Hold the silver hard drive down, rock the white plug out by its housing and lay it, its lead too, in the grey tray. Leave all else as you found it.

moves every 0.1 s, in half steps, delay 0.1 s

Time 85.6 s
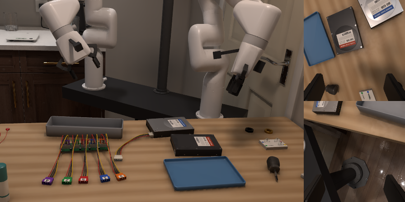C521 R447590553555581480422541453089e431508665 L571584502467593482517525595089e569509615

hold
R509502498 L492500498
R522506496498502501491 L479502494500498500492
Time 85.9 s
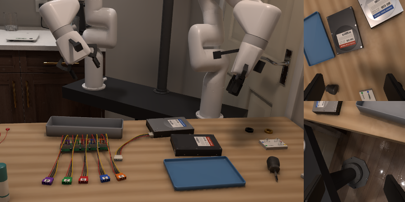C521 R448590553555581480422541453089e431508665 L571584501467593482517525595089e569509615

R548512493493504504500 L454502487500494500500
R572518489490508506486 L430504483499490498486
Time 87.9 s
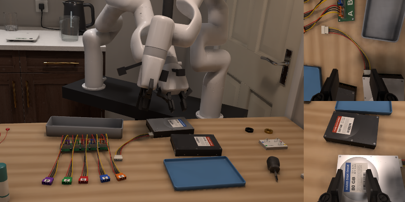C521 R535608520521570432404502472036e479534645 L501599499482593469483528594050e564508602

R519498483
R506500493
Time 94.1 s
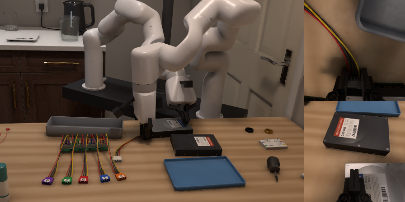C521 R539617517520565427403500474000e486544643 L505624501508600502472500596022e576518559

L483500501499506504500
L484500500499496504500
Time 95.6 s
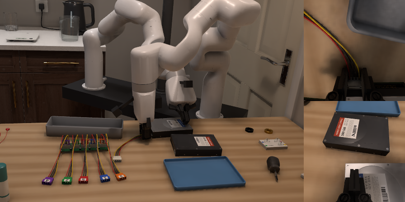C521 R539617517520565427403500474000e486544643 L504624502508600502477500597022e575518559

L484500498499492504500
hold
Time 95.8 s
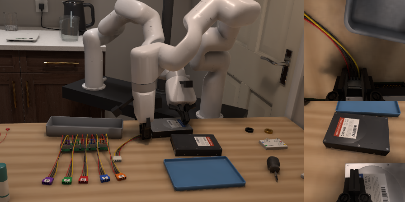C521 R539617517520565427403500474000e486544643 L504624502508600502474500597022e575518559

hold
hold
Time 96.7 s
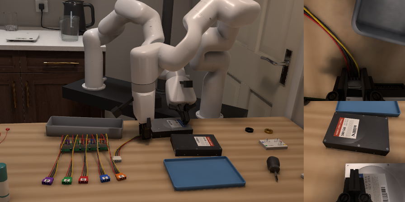C521 R539617517520565427403500474000e486544643 L504624502508600502475500597022e575518559

L486500498499496504500
L487500496499492504500
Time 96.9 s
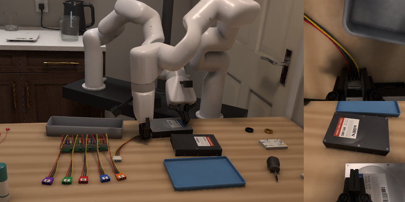C521 R539617517520565427403500474000e486544643 L504624502509600502476500597022e575518559

L486500498
hold
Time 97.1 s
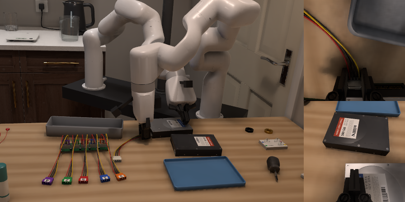C521 R539617517520565427403500474000e486544643 L504624501508600502473500596022e575518559

hold
L486500498499498504500
L487500496499492504500
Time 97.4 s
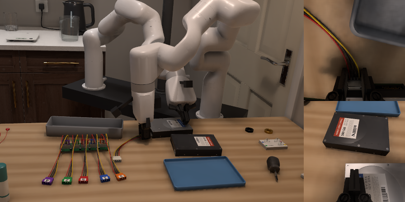C521 R539617517520565427403500474000e486544643 L504624501508600502472500596022e575518559

L485500496
L489500501499504504500
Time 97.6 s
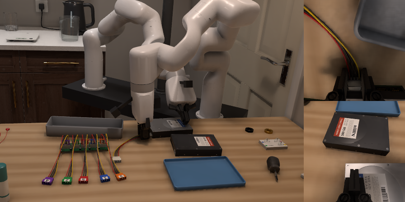C521 R539617517520565427403500474000e486543643 L502624501507600502470500595022e574519559

L495502503499512502500
L493500502500516500500
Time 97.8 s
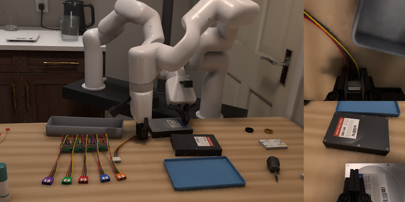C521 R539617517520565427403500474000e486544643 L502624501506600502473500596022e575519559

L485500500
L485500496500498500500
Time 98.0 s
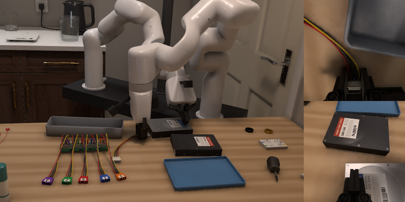C521 R539617517520565427403500474000e486543643 L500624501507600501478500598022e574519558

L491502493500490500500
L497500495
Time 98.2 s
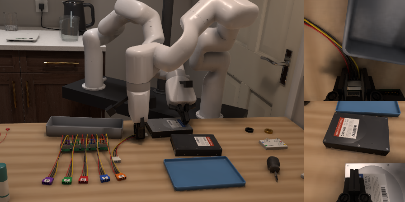C521 R539617517520565427403500474000e486543643 L499624501507600502474500597022e574520557

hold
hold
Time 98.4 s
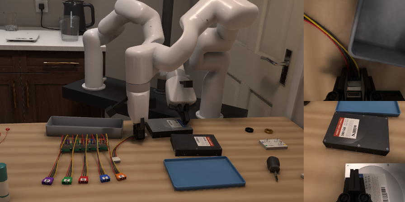C521 R539617517520565427403500474000e486543643 L499624501507600502474500596022e573520557

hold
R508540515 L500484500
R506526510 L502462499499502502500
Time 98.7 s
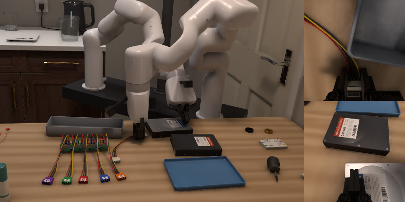C521 R539617517520565427403500474000e486543643 L499624501507600502474500596022e573520557

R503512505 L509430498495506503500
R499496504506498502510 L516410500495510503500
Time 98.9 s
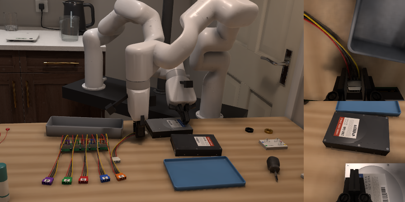C521 R539617517520567428404500473000e485543642 L499619500506600501475501597023e574517562

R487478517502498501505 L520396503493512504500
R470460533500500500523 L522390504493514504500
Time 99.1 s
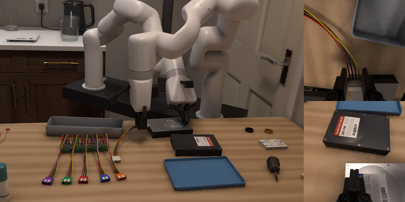C521 R539616517520568430404500473012e484541643 L501610501504600498478503598023e575512571

R448454554 L526392505493514504500
R433468569502500501526 L521394506495516505500
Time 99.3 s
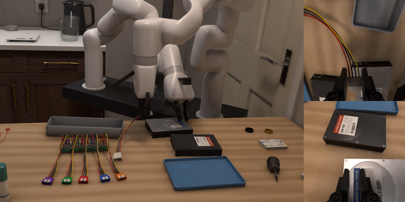C521 R535611521520567429404500473016e482534648 L503598501502600494483506598022e572509582

R418482577 L513398504492520506500
R418478577500500500531 L499402502487526509500
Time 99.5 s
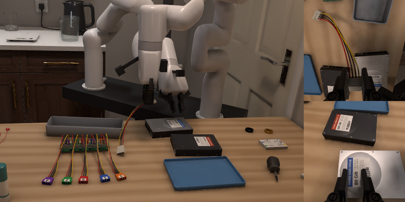C521 R528609529520568430404500473036e477527653 L505588501500600492489508599022e567508593

R418482577 L485424500483528510500
R418486577502500501522 L476448497483528510500
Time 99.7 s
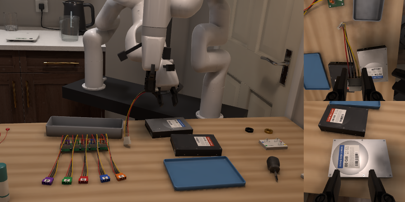C521 R520607537520568429404500473057e472521659 L505578502496599487498513599022e564508601

R416484576 L466470497482530512500e488504536
R418484577500500500519 L457486496482530512500
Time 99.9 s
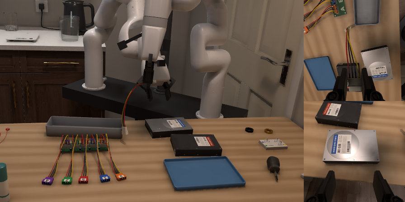C521 R512605544520568429404500472072e466516665 L502574501491598481507519598022e563508605

R426488571 L453500497482530512500
R436490559502502501508 L450506494480530511500
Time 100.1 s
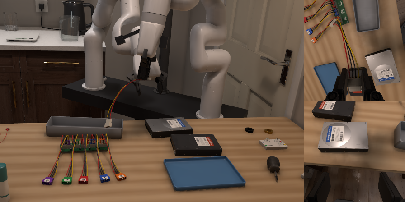C521 R504603553521567429404500472085e460512670 L497573501485596477517526595022e563509606

R453494543501502502500 L448512494480530511500
R472496527 L447512498480530511500
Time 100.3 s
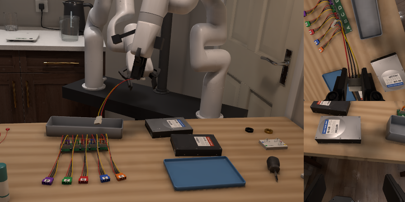C521 R497602558521568430404501472089e455510674 L492573500479594473526532591022e564508606

L447514498482530512500
R495498503 L447512498482530512500
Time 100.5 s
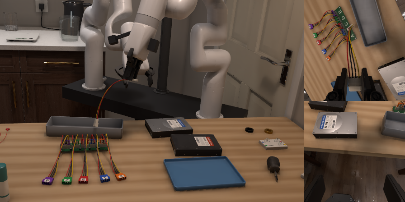C521 R495602560520568429404500472089e454510676 L487575500472591469534539585022e565508605

L450514494484528512500
R500498500 L455510496485524510500
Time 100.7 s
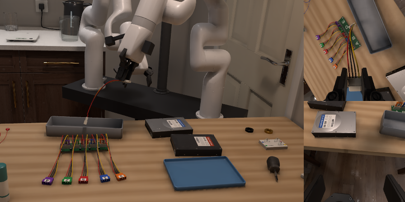C521 R495602561520568429404500473089e455510676 L482576500466588467541545579022e566508602

L463508498487520509500
L471508500490516507500
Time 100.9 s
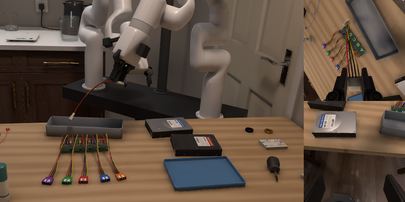C521 R495602561520568429404500473089e455510676 L477577499460585466546551573022e566508600

L480506498493510504500
L488504497495506503500
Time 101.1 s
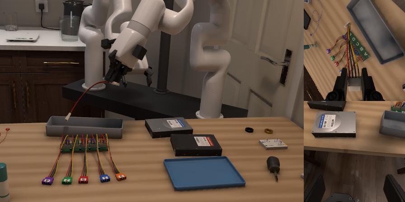C521 R495602561520568429404500473089e455510676 L475578500456583465548554569022e567508598

L494500500
hold
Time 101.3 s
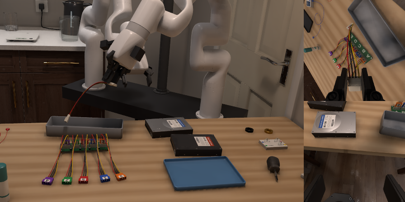C521 R495602561520568429404500473089e455510676 L474578499455582465549555567022e567508597

hold
hold
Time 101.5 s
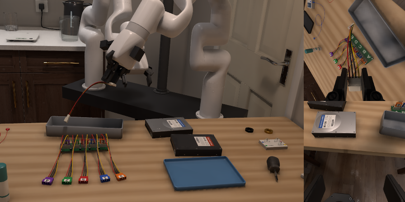C521 R495602561520568429404500473089e455510676 L473578499455582465549556567022e567508597

hold
hold
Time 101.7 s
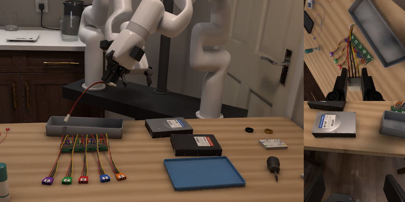C521 R495602561520568429404500473089e455510676 L473578499455582465549555567022e567508597

hold
hold
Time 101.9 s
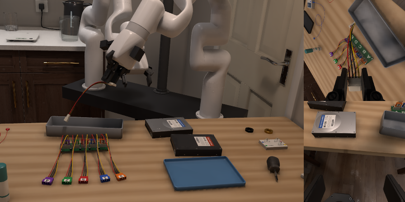C521 R495602561520568429404500473089e455510676 L473578499455582465549555567022e567508597

hold
hold
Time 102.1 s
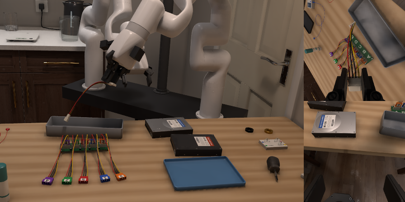C521 R495602561520568429404500473089e455510676 L473578499455582465549555567022e567508597

hold
hold
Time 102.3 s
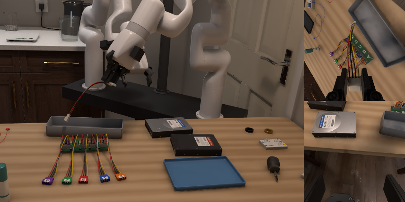C521 R495602561520568429404500473089e455510676 L473578499455582465549555567022e567508597

hold
L498498508
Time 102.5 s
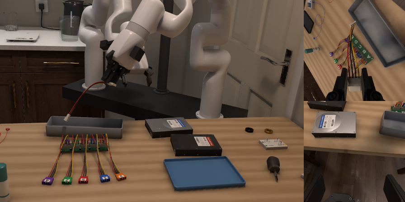C521 R495602561520568429404500473089e455510676 L473578499455582465549555567022e567508597

L496496522
L489498540503502497500
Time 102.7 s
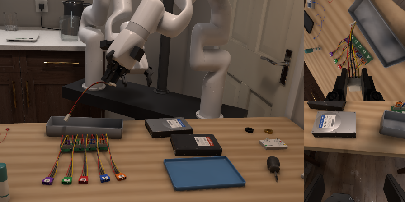C521 R495602561520568429404500473089e455510676 L473578500455582465549555567022e567508599

L482504551505502489500
L475522539510500478500
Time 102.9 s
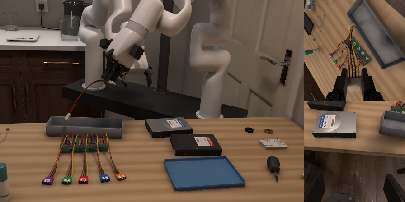C521 R495602561520568429404500473089e455510676 L472577505456583466550554568022e566508602

L469536522514498471500
L482548499520498472500
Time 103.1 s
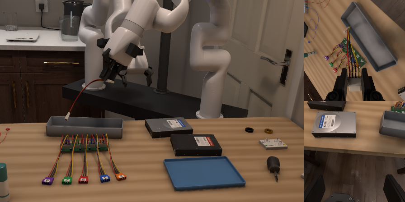C521 R495602561520568429404500473089e455510676 L469580509464588469555547569022e567508595

L493554490523500477500
L503566488530502483500
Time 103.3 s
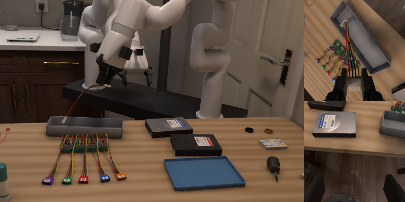C521 R495602561520568429404500473089e455510677 L467585508472593475558537573022e570510579

L511578491533502486500
L518576488534502491500
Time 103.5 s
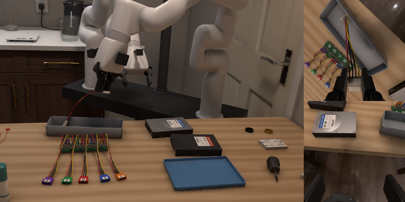C521 R495602561520568429404500473089e455510676 L468592507477596486560525576022e571514568

L517574492533504493500
L519572493529504494500
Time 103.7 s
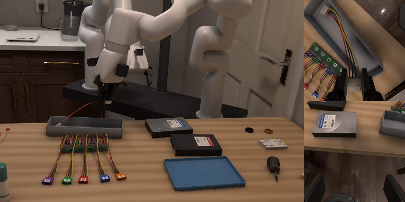C521 R495602561520568429404500473089e455510676 L470600506480598498561514578022e571518560

L519572493524502494500e503544438
L511566497515502498500
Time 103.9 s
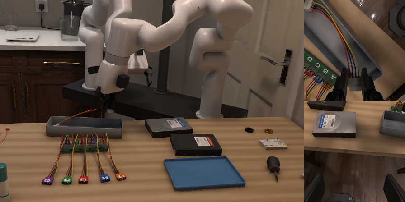C521 R495602561520568429404500473089e455510676 L472607506483598508563505578022e570523554

L509562496509500498500
L506552500
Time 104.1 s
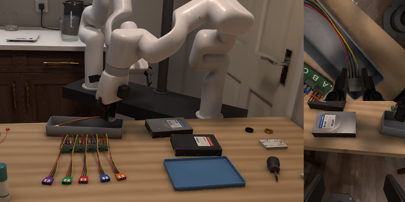C521 R495602561520568429404500473089e455510676 L473614505484598513563500578022e571526550

L506542502
L504528501
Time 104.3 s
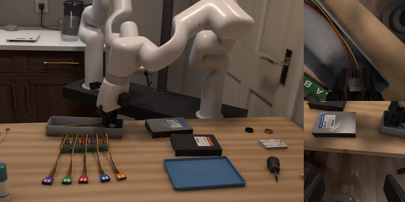C521 R495602561520568429404500473089e455510676 L473619505484598514563499578022e570527549

L502516501
hold
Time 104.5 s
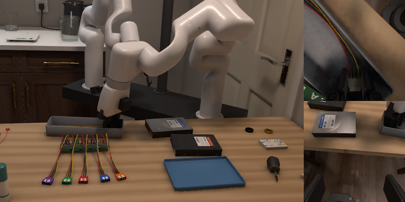C521 R495602561520568429404500473089e455510676 L474622505484598513563500578022e570527548

hold
L500500500
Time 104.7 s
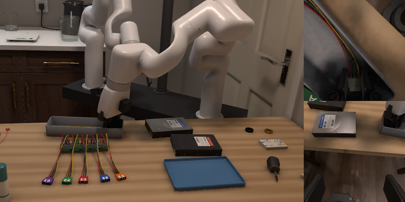C521 R495602561520568429404500473089e455510676 L474622505484598513563500578022e570527548

hold
hold
L500500500500502500510
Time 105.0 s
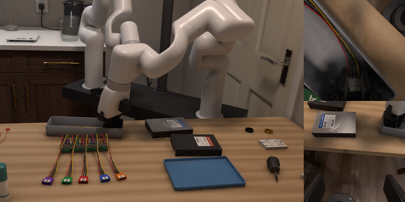C521 R495602561520568429404500473089e455510676 L474622505484598513563500578022e570527548

L500500500500500500509
hold
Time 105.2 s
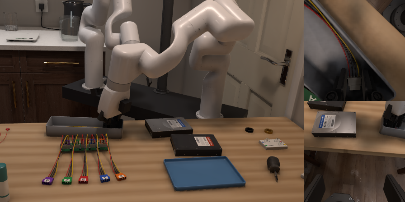C521 R495602561520568429404500473089e455510676 L474622505484598513563500578032e570527548

L500500500500500500500
hold
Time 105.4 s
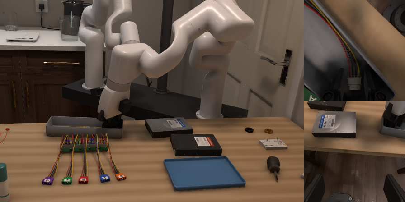C521 R495602561520568429404500473089e455510676 L474622505484598513563500578031e570527548

L501488498
L501472496
L504442495499498502500
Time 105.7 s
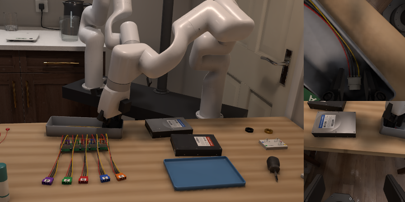C521 R495602561520568429404500473089e455510676 L474621505484598514563500578031e571527549

L505416497498496501500
L502406501492488508500
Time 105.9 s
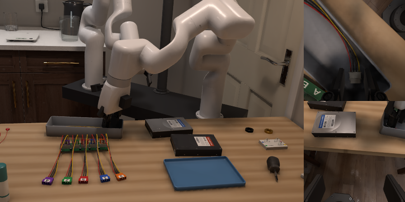C521 R495602561520568429404500473089e455510676 L474615505483598513562500578031e572524552

L495414509486480513516
L496436515483474516500
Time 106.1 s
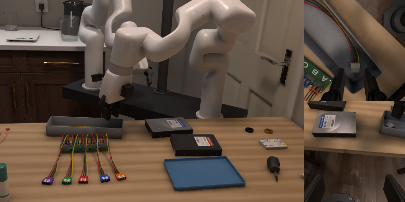C521 R495602561520568429404500473089e455510676 L474605505479598508558506581031e574518559

L492444514480472519535
L493450517480470519500
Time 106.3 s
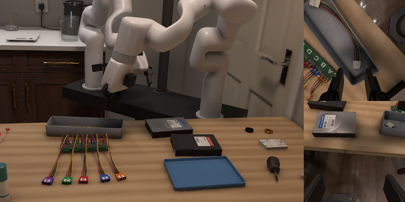C521 R495602561520568429404500473089e455510676 L474598506473596500550514585049e575513568

L494452515480470519526e483464612
L494466513483474516500e501480571
